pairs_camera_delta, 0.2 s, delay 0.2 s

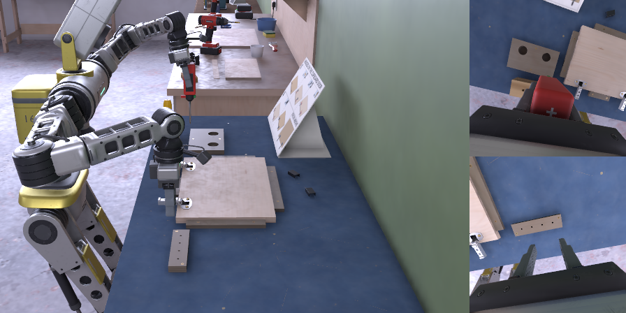R -152 117 1344, -1 92 39, 5 39 -92, 45. L -160 -260 1952, 20 90 40, 8 39 -92, 42. Base. Camera 1647, 1 -92 -40

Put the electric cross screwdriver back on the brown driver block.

R: position x=+0 y=+0 z=+0 | L: position x=-67 y=-17 z=+60 rotation rx=+0.4 ry=+0.0 rz=-0.1 grip=-10 | base forward=+0 left=+0 turn_left=+0.0
